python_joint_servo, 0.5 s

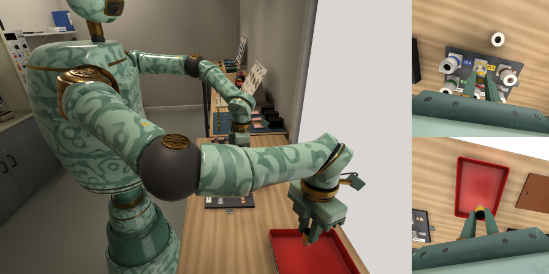R joints 78 60 -85 74 113 -94 -149, 504 -451 117, 0 1 -100, 20 -98 -1, 20. L joints 92 -11 -113 62 -104 82 -144, 459 -94 105, 0 0 -100, -21 -98 0, 19. Torso joints 403. Base. Camera 234 -763 563, 13 88 -46, 98 -18 -6
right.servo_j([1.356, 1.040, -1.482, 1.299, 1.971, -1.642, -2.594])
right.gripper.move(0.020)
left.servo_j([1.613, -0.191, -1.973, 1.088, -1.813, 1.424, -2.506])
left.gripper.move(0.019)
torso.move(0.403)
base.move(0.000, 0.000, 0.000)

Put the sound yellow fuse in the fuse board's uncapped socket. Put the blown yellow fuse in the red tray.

right.servo_j([1.349, 1.035, -1.481, 1.285, 1.967, -1.634, -2.597])
right.gripper.move(0.000)
left.servo_j([1.613, -0.191, -1.973, 1.087, -1.812, 1.424, -2.507])
left.gripper.move(0.000)
